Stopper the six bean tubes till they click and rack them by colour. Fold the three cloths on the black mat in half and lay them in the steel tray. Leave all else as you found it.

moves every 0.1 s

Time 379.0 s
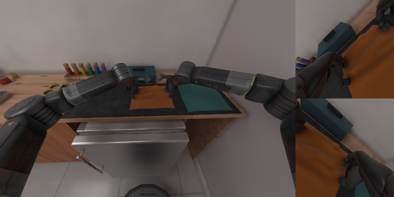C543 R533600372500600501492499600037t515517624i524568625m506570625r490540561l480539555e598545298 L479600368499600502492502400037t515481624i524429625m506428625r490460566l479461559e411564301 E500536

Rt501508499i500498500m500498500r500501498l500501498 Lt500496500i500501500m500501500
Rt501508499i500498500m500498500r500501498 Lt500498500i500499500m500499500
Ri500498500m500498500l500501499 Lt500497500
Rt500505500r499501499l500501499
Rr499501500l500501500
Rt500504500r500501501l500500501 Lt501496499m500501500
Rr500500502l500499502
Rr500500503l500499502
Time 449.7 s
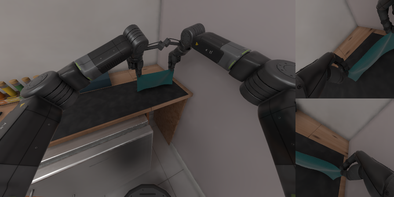C543 R536571396500600500479500598000t515539625i525549625m508553626r490543556l478542551e580537304 L487571376500600500521500402000t516457622i524445625m506446624r490457556l478458551e431547307 E500536

R496484496 L496484497
R496484495 L496484496
R496485495 L496485495
R495484495 L496484495
R495484495 L495485495
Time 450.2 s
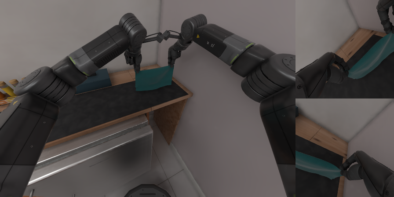C543 R534564394500600500479500598000t515539625i525549625m508553626r490543556l478542551e578534303 L485564375500600500521501402000t516457622i524445625m506446624r490457556l478458551e430543306 E500536

R495484495 L495485495
R496486495 L495486495
R496487495 L496487496
R497489496 L496489496
R497491496 L496491496e499493499
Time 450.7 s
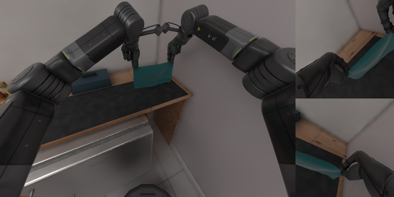C543 R533558392500600500479500598000t515539625i525549625m508553626r490543556l478542551e577531303 L483558373500600500521501402000t516457622i524445625m506446624r490457556l478458551e429541306 E500536

R497493497 L497493497
R497495497 L498495498
L499497498
hold
hold
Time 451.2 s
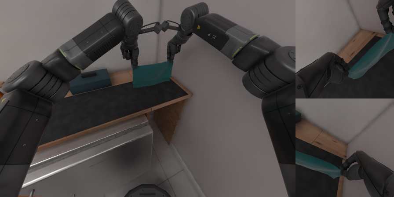C543 R532557392500600500479500598000t515539625i525549625m508553626r490543556l478542551e576530303 L483557373500600500521500402000t516457622i524445625m506446624r490457556l478458551e429539305 E500536

hold
hold
hold
R500498499
hold
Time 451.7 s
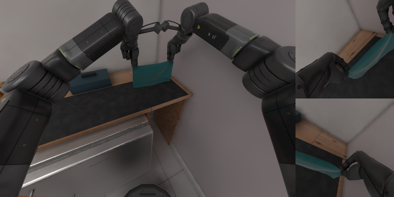C543 R532557392500600500479500598000t515539625i525549625m508553626r490543556l478542551e576530303 L483557373500600500521500402000t516457622i524445625m506446624r490457556l478458551e429539305 E500536

hold
hold
hold
hold
hold
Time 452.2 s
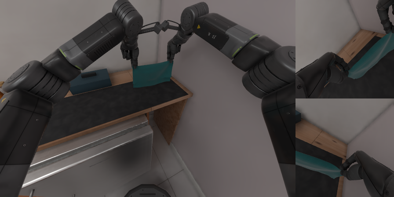C543 R532557392500600500479500598000t515539625i525549625m508553626r490543556l478542551e576530303 L483557373500600500521500402000t516457622i524445625m506446624r490457556l478458551e429539305 E500536

hold
hold
B500501500
B498504500
B495510500
B493516500
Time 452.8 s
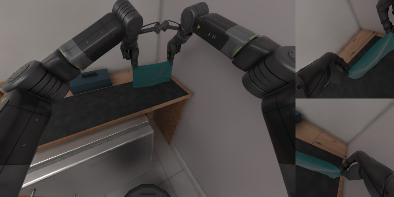C543 R532557392500600500479500598000t515539625i525549625m508553626r490543556l478542551e575530302 L483557372499600500521500402000t516457622i524445625m506446624r490457556l478458551e428539305 E500536

L496497497500500499500 B490522500
B488528500
R498499498 B485534500
B483539500
B481543500
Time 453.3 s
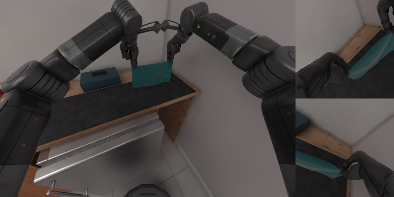C543 R532557392500600500479500598000t515539625i525549625m508553626r490543556l478542551e575530302 L482557372500600500521500402000t516457622i524445625m506446624r490457556l478458551e428539305 E500536

L498499498 B479547500
B477552500
B475556500
B474559501
B473561501
